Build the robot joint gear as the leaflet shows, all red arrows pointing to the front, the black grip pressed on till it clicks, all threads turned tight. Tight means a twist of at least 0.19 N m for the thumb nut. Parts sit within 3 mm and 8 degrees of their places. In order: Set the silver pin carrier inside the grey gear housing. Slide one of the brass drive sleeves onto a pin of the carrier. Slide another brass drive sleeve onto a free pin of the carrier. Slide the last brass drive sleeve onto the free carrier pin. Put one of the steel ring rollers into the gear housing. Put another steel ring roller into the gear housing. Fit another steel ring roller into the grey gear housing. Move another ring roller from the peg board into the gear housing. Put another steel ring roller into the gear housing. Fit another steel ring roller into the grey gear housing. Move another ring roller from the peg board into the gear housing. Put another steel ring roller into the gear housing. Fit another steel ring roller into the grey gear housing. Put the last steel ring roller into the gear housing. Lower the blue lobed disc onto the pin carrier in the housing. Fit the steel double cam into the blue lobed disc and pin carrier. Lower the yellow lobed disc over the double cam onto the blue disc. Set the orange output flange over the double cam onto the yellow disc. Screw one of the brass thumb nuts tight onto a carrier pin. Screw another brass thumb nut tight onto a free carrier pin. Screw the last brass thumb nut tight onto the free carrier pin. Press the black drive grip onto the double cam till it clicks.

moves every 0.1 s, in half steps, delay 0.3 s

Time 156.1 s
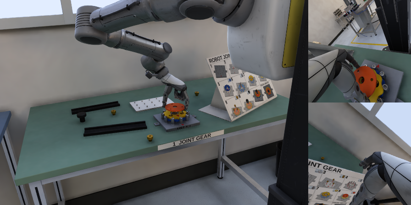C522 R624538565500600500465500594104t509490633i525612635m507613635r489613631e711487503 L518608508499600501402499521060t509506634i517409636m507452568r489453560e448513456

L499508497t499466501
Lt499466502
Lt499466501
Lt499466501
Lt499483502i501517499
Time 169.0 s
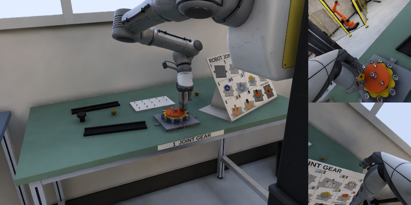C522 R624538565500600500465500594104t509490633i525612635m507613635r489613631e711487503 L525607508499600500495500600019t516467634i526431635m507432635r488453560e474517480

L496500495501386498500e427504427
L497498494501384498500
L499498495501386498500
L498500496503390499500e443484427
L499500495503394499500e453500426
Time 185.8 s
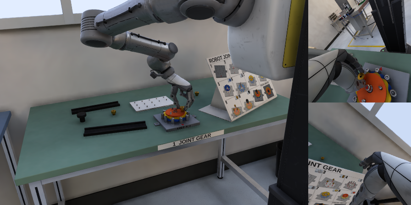C522 R624538565500600500465500594104t509490633i525612635m507613635r489613631e711487503 L524608508500600501408499539015t516464633i525432635m506434635r489454561e451516459

L501496498499614502500t500481493e579496567
L501496498498598503500t500481493
L501494498498556503500t500481493
L501496498501520503500t500482493
Lt500483495
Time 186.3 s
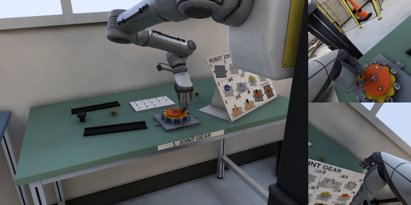C522 R624538565500600500465500594104t509490633i525612635m507613635r489613631e711487503 L524608508501600500484500599015t516465633i525432635m506434635r489454560e469517477

Lt499488497i499508498m500506498
Lt499488497
Lt499489497i499507498m500505498
L498496499t500495499i499503499m500502499
L498494499500498500500t500500499i499500500m500500499
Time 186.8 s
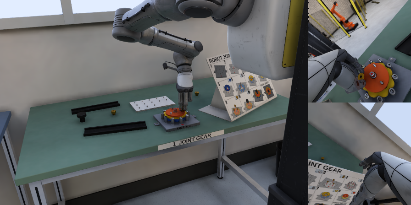C522 R623538565500600500465500594104t509490633i525612635m507613635r489613631e711487503 L524608508500600500500500600016t516465634i526432635m506434635r489454560e474516481

L499492497t500501500
L499492497500494500500i500500499m500500499
L498492496501460498500t500501500i500500499
L497494498501418498500t500502499i500498499m500498500e455502467
L495496497500394500500t500502500
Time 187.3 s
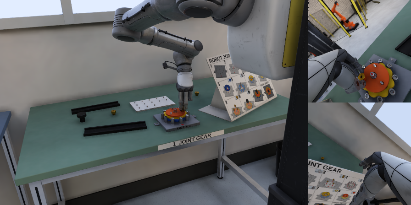C522 R624538565500600500465500594104t509490633i525612635m507613635r489613631e711487503 L524607508499600500499500600019t516467634i525431636m507432635r489454560e474516481

L495498497500386500500i500499500r500501503
L497498494501384498500t500501501m500499501r500502506e427502427
L499498495501384498500r500503507
L499498495503388499500t500501500m500499500r500502507
L497500494503392499500e445484431
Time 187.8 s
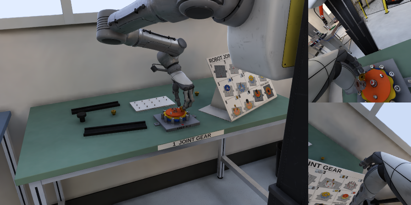C522 R623538565500600500465500594104t509490633i525612635m507613635r489613631e711487503 L524606508499600500427499569023t515469634i525429635m507430635r489454562e462516471

L499500495504398498500r500500503e453498429
L502498492502406497500e463560404
L505498491502408497500e479620381
L502500492504398498500e504650373
L501500494504388500500
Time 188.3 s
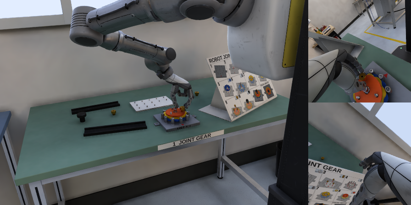C522 R624538565500600500465500594104t509490633i525612635m507613635r489613631e711487503 L523606508498600499402498479024t515470634i525429635m507429635r489457571e446514452

L502498497504384500500
L501500498504384500500
L503500499503384502500
L501500498503384502500
L501498498502384504500e632604512
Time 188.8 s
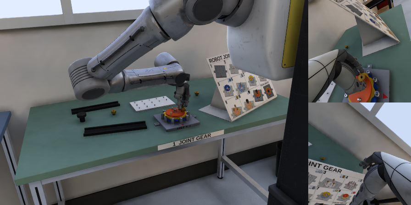C522 R623538564500600500465500594104t509490633i525612635m507613635r489613631e711487503 L524606507500600498460499408024t515470634i525429635m507429635r489457571e449548424

L502498497501394503500
L505498496501434503500
hold
hold
hold
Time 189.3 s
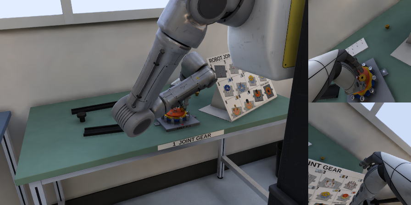C522 R624538565500600500465500594104t509490633i525612635m507613635r489613631e711487503 L525606507502600500553499415024t515470634i525429635m507429635r489457571e479577420

hold
Lt500501500i500499500
L500504500t500497500i500502500m500503500
L498508499t501496500i500503500m500504500
L499506497502504501500m500504500
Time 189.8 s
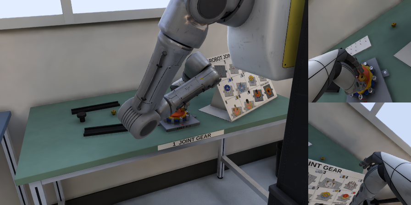C522 R623538565500600500465500594104t509490633i525612635m507613635r489613631e711487503 L524606507500600500557500418024t515470634i525429635m507429635r489457571e483579421

L498502496502516501500t500497500i500503500m500499500e475486499
L498500496500554500500t500501500i500499500m500501500
L497500498498590499500t500492498i500503499m500505498r500500499
L495500497498610499500t501484495i499507498m500509497r500500497e373404491
L495498497499614497500t502478493i499510497m500510496
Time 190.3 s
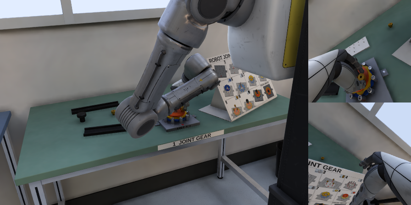C522 R624538565500600500465500594104t509490633i525612635m507613635r489613631e711487503 L525607507499600500549501413019t516467634i525432635m506431635r489457571e481578421

L497496498499614497500t502480493i499508498r500500497
L498498499499614497500t502480493i498509497m500511496r500500497e410360556
L498498499499612497500t502480493r500500497
L498496499498608496500t502480493r500499497
L496496500498600496500t502479493i499508498m499510496r500499497
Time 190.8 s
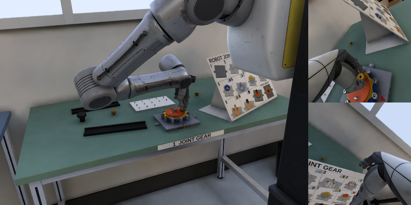C522 R623538565500600500465500594104t509490633i525612635m507613635r489613631e711487503 L524608507498600500454499411015t516465634i526433635m507433635r489457567e453554422

L495496501499590497500t502479493r500499497e512376615
L496498502498590499500t501480493r500499497
L499498502497598501500t501481493i498510497
L502496501497606501500t501481493r500499498
L502496501497612498500t501481493r500498499
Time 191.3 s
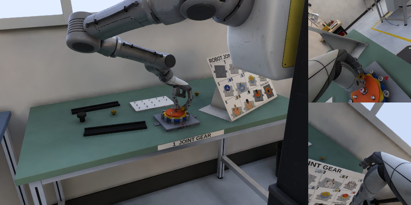C522 R624538565500600500465500594104t509490633i525612635m507613635r489613631e711487503 L524608507499600501402499481015t516464634i526433635m506433635r489455562e444517447

L502496501496614500500t501481493
L503496499497614501500t501481493e580504581
L504496498499614502500t501481493
L504496498499614502500t501481493e582494571
L504496498499602502500t501481493
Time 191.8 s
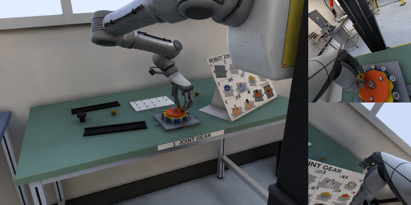C522 R623538565500600500465500594104t509490633i525612635m507613635r489613631e711487503 L524608508500600501429500571015t516464634i525433635m506432635r489453560e458517467

L503496499499560502500t501481493
L501496498499522502500t501481493
Lt500481493
Lt500482494
Lt499488496i499506498m500508497
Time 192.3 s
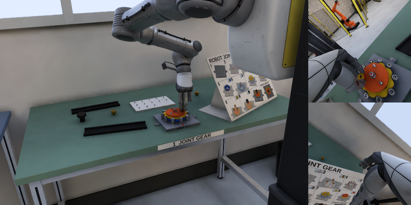C522 R624538565500600500465500594104t509490633i525612635m507613635r489613631e711487503 L524608508500600500499500600015t516464633i525433635m506432635r489453560e474516480

L501496498502500501500t499488496
Lt499488496
L500496496t499486495i499508497
Lt500484495i499509497m500510496
Lt500481494i498510497m500511496
Lt500481494i498509497
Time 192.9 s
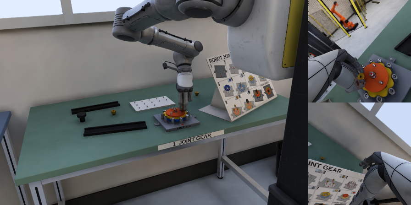C522 R624538565500600500465500594104t509490633i525612635m507613635r489613631e711487503 L524608508499600500500500600016t516464634i526432635m506432635r489453560e474516481

Lt500484495i498507498m500509497
L499494497t500493498i500503499m500504498
L501494498500498500500t500500499i501500500m500500499
L501492498t500501500m500499500
L499490497500496500500i500499500
L498492496500464500500t500501500m500499500
L497494498501422498500i499498500m500498500e458504469
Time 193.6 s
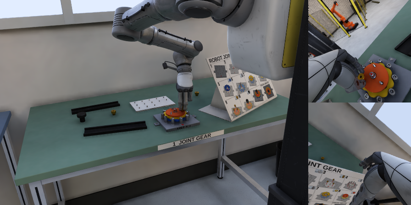C522 R624538565500600500465500594104t509490633i525612635m507613635r489613631e711487503 L524607508499600500499500600017t516465634i526432635m506432635r489453560e474516481

L495498497501394498500t500502500
L493498496501386498500t500502500i500499500r500502505e427504434
L495498493501384498500t500502500r500501505e427500430
L497498494501384498500r500501506e429494424
L499500495501388498500t500501500i500499500r500501506
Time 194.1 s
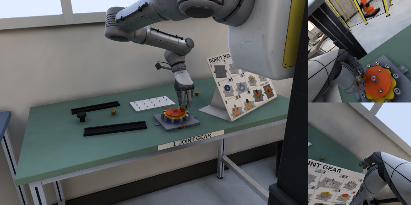C522 R624538565500600500465500594104t509490633i525612635m507613635r489613631e711487503 L524606508499600500454499589021t516467634i526430635m506430636r489453560e466515475

L498500496503394499500
L499500495503402499500r500502504
L502498492502408497500e461544415
L505498491502412497500m501500500e473608387
L502500492504404498500e495646372
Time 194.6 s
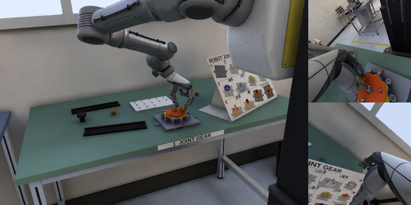C522 R624538565500600500465500594104t509490633i525612635m507613635r489613631e712487503 L523606508498600499400498508024t515469634i526429635m506429636r489455569e448513456

L500500493504392500500
L500500496504384500500
L501500498504384500500
L501500498503384502500
L501500498503384502500
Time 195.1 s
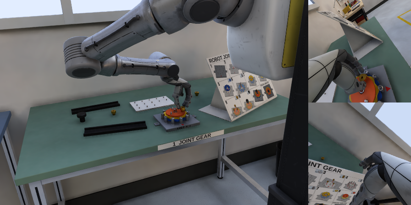C522 R623538565500600500465500594104t509490633i525612635m507613635r489613631e711487503 L524606507499600498430498429024t515469634i526429635m507429636r489457571e445538430

L504500498503384502500e628608507
L504500498502386504500
L503498495500420504500
hold
L500500496501492503500
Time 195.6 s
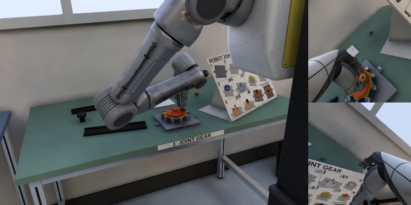C522 R624538565500600500465500594104t509490633i525612635m507613635r489613631e711487503 L524606507501600500526499403024t515469634i526429635m507429636r489457571e470571419

hold
hold
L499498497
hold
hold
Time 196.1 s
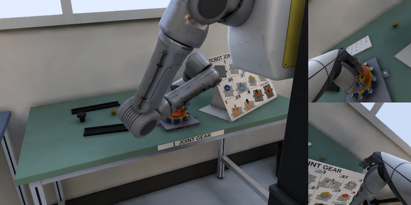C522 R623538565500600500465500594104t509490633i525612635m507613635r489613631e711487503 L524606507500600500559500419024t515469634i526429635m507429636r489457571e483579422

L498500499
hold
hold
hold
L499504497500502500500m500502500
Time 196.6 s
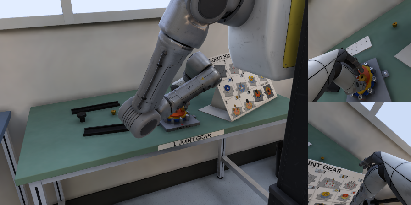C522 R624538565500600500465500594104t509490633i525612635m507613635r489613631e711487503 L525606507499600500558501419024t515469634i526429635m507429636r489457571e483579422

L499510497t500497501i500504500m500505500
L498508496500506500500
L498502496500518500500t501496500i500505500m500501499
L499500497500554500500t500497499i499501500m500503499e430460489
L498500496500590500500t501491497i499504499m499506498r500499497
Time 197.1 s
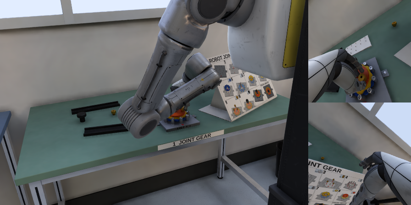C522 R624538565500600500465500594104t509490633i525612635m507613635r489613631e711487503 L524608507499600500557500418021t515468634i526431635m507432636r489457571e483579421

L496498495499610497500t501486496i499506498m499509497r500500497
L495498497499614497500t501482494i499508497m499510496r500500497e378386508
L497498498499614497500t501481494i498509497m500510496r500500497
L497498498499614497500t501480493i498509497m500510496r500500497
L497496498498612496500t501481493r500500497
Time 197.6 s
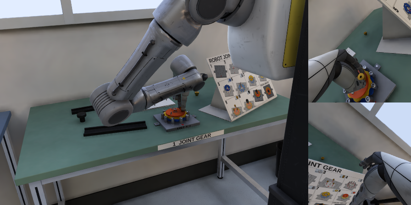C522 R624538565500600500465500594104t509490633i525612635m507613635r489613631e711487503 L524608507498600500494500400016t516465634i526433635m506433635r489457569e464567419

L497496498498610496500t501481493r500499497
L496496500498600496500t501481493m500511495r500499497
L495496501499590497500t501481493r500499497
L494496503500590500500t501481493e532438593
L499496502497600501500t500481494m500510496r500499498e546502573
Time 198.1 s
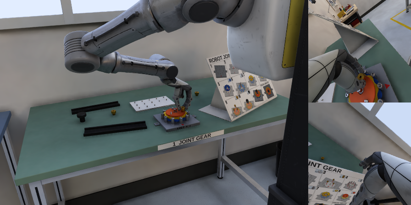C522 R623538565500600500465500594104t509490633i525612635m507613635r489613631e711487503 L524608507499600500412499452015t516465633i525433635m506434635r489456564e443530436

L501496498496612500500t500483494i498512496
L501496498497616498500t500483494r500498499
L501496498498614499500t500483494e575506585
L503496499499614502500t500483494
L501496498499616502500t500483494
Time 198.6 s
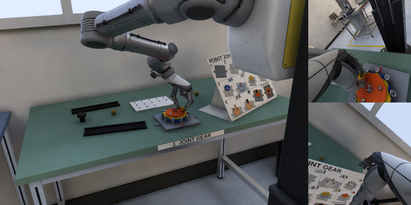C522 R624538565500600500465500594104t509490633i525612635m507613635r489613631e711487503 L524608508500600501412500548015t516464633i525431635m507434635r489454560e454518462

L501496498499616502500t499483494e582496571
L500496500499598502500t499483494
L500496500500556504500t499483494
L498496499t499483494
Lt499485495i499510497m499509497
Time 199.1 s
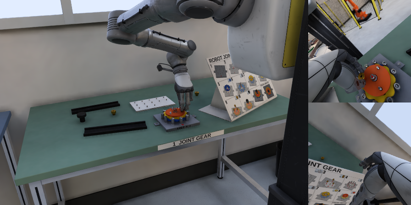C522 R624538565500600500465500594104t509490633i525612635m507613635r489613631e711487503 L524608508501600500485500599015t516464633i525432635m507434635r489453560e469518477

L497496498500500500500t499483494i499511496m499510496
Lt499483494
Lt499483494
Lt499489497i499507498m500506498
L498496499500498500500t500498500i500501500m500501500
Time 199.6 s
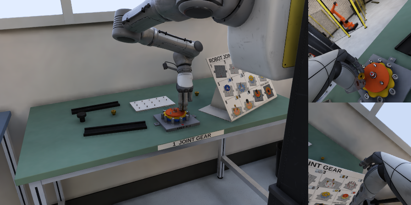C522 R624538565500600500465500594104t509490633i525612635m507613635r489613631e711487503 L524608508500600500500500600015t516464633i526432635m506434635r489453560e474517480

L498494499t500501500i500499500m500499500
L498492499500498500500
L499492497502480501500t500501499i499499499m500500499
L498492496502438501500t500501500i500499500m500500499
L495496497501402498500i500499500m500499499e444504456
L495498497501388498500t500501500m500499500
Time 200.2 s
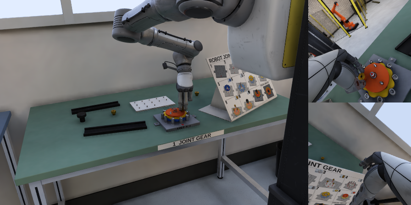C522 R624538565500600500465500594104t509490633i525612635m507613635r489613631e711487503 L524607508500600500499500600018t516466634i527430635m506432636r489453560e474517480

L496498495501386498500t500502500m500497500r500502504
L499498495501384498500i499501500e427500423
L499498495501386498500i499500500r500501505
L499498495501390498500t500501500r500501505
L498500496504394498500t500501501r500501505
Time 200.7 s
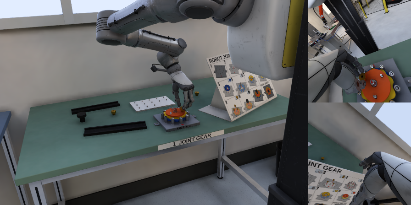C522 R623538565500600500465500594104t509490633i525612635m507613635r489613631e711487503 L524606508499600500428499569021t516467633i526429635m506431635r489454561e459517468

L500500493504400498500t500501501r500501504e459528416
L503498490502406497500m501500500e474592393
L505498491502402497500e495636377
L501500494504394498500r500500501e522652379
L502500497504386500500
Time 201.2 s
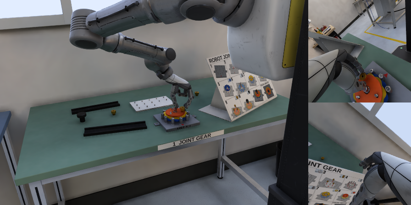C522 R624538565500600500465500594104t509490633i525612635m507613635r489613631e711487503 L523607508498600499402498479024t515469634i526429635m506429635r489456569e444517448

L502500497504382500500
L503498499504382500500
L503498499503384502500
L502500497502384504500e630610504
L502500497501384503500
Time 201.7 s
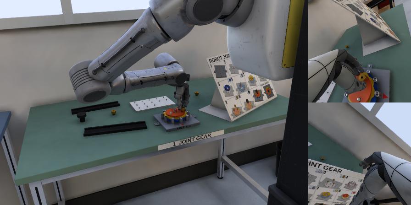C522 R623538564500600500465500594104t509490633i525612635m507613635r489613631e711487503 L524606507500600498461499408024t515469634i526429635m507429635r489456571e452554421

L504500498501412503500
L503498495500458504500
L500500496
hold
L499500497500500500500
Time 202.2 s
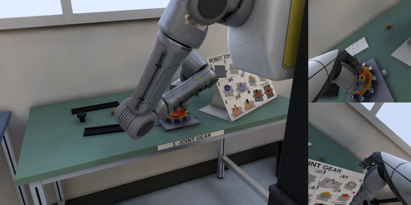C522 R624538565500600500465500594104t509490633i525612635m507613635r489613631e711487503 L524606507501600500554499416024t515469634i526429635m507429635r489456571e483580420

hold
hold
hold
hold
hold
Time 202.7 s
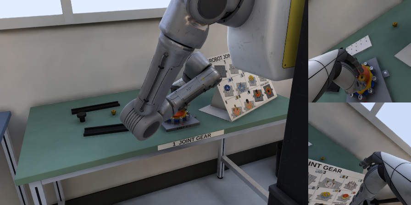C522 R623538565500600500465500594104t509490633i525612635m507613635r489613631e711487503 L524606507500600500558500419024t515469634i526429635m507429635r489456571e485580421

L498504496t500498500m500501500
L498508496t501495500i500504500m500504500
L499506497500504500500
L499502497500516500500m500504500e474486497
L499500497500554500500t500496499i500501500m500501500
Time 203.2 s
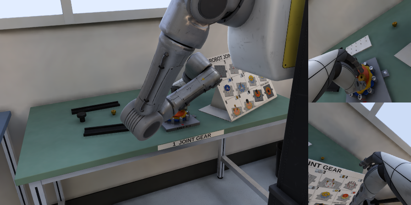C522 R624538565500600500465500594104t509490633i525612635m507613635r489613631e711487503 L524607507500600500558500419023t515468634i525429635m507429635r489456571e485580420

L497500498500592500500t501488496i499504499m499505498r500500498e386432482
L495500497501610498500t502480493i499508497m499509496r500500497
L495498497499614497500t502478492i499509497m499510496r500500497e374388506
L496498500499614497500t502478492m500510496r500500497
L497498501499614497500t502479493i498509497r500500497
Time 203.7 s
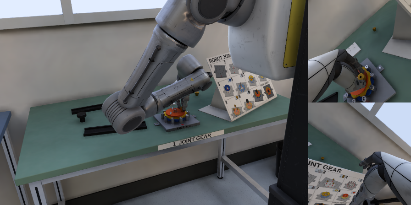C522 R624538565500600500465500594104t509490633i525612635m507613635r489613631e711487503 L524608507498600500516500401017t516465634i525432635m507432635r489456570e472573418

L497498501500612496500t502479493r500500497
L497498501500610496500t501479493r500499497
L497496501499602497500t502478492r500499497
L496498502498594499500t501478492i499508498r500499497
L496498502497594501500t501479492r500499497e531422606
